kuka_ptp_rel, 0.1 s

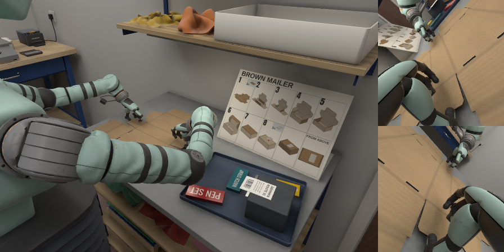R joints 58 33 -43 64 113 -71 -40, 583 -83 811, 3 15 -99, 16 97 16, 33, tips 12 7 92, 13 69 92, 5 37 63. L joints 51 38 -28 63 117 -85 -44, 581 192 812, 3 -15 -99, -18 97 -15, 33, tips 12 -7 92, 13 -69 92, 5 -37 63. Torso joints 225. Base. Camera -60 -647 1415, 66 53 -52, 62 -78 -1

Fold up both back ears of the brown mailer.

R: PTP_REL {A1 1.20, A2 0.13, A3 -1.25, A4 0.74, A5 -1.31, A6 -0.47, A7 2.76}
R: GRIP(18.5)
R: SET_thumb({thumb_x -0.2, thumb_y 0.7, thumb_z -0.9})
L: PTP_REL {A1 1.00, A2 0.35, A3 -1.19, A4 0.89, A5 -0.89, A6 -0.55, A7 2.41}
L: GRIP(18.5)
